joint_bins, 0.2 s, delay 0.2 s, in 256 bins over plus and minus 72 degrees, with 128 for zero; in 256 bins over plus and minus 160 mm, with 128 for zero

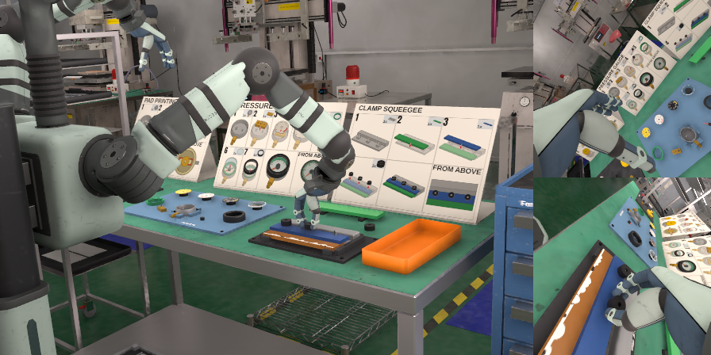R joints 135 27 -20 91 -44 -41 -80, 481 -312 848, 0 0 -100, 25 97 0, 18, tips 13 24 104, 20 54 104, 6 56 105, -8 36 47. L joints 170 17 56 86 74 -42 -28, 442 123 1218, 0 0 -100, -100 0 0, 81, tips 13 10 103, 18 -89 104, 3 -89 105, -11 -90 102. Torso joints 626. Base. Camera -610 -1126 1298, 74 63 -24, 64 -77 -6

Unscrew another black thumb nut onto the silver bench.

114 127 143 106 118 95 114 9 128 128 128 128 128 128 128 128 128 128 128 128 128 128 128 128 128 128 128 255 128 128 128 128 128 128 128 128 128 128 128 128 128 128 128 128
